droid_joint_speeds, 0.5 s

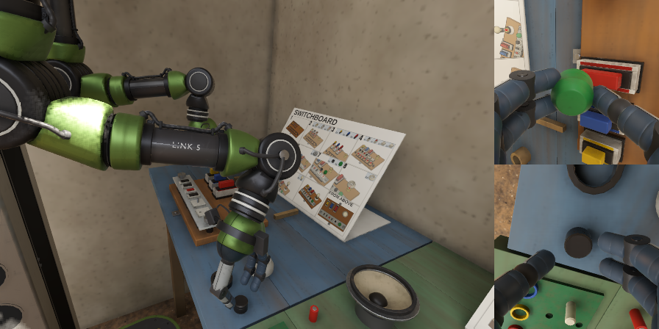R joints 17 -20 100 -25 -112 -40, 244 -316 865, 0 0 -100, 94 34 0, 34, tips 0 -26 146, 12 25 146, -12 25 146. L joints -28 -13 110 9 -104 16, 389 43 952, 48 -22 -85, -85 13 -51, 22, tips 0 19 144, 12 -21 146, -12 -21 146. Torso joints 806. Base. Camera 73 -599 1226, 49 79 -36, 85 -52 3

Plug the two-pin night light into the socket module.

[0.00, 0.00, 0.00, 0.00, 0.00, 0.00, 0.73, 0.000, 0.000, 0.000, 0.000, 0.000, 0.000, 0.000, 0.000, 0.000, -0.26, 0.21, -0.19, 0.65, -0.13, 1.39, 0.94, 0.000, 0.000, 0.000, 0.000, 0.000, 0.000, 0.000, 0.000, 0.000, 0.000, 0.000, 0.000, 0.000]
